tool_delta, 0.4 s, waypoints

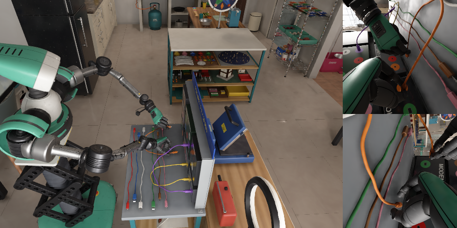R 5 1044 947, 69 71 -14, 20 -1 98, 14, tips 15 26 124, 15 68 125, 6 43 74, -10 40 66, -21 39 60. L -8 975 1095, 77 64 5, -7 0 100, 2, tips 15 -35 125, 16 -59 126, 7 -45 65, -10 -43 57, -21 -41 52. Base. Camera 1840, 1 62 78, 100 -2 0

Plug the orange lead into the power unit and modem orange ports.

R482499488479491479499t500500500i500500500m500500500r500500500l500500500 L500500500500500500498t501492497i501508498m500500500r500500499l500500500 B500500500
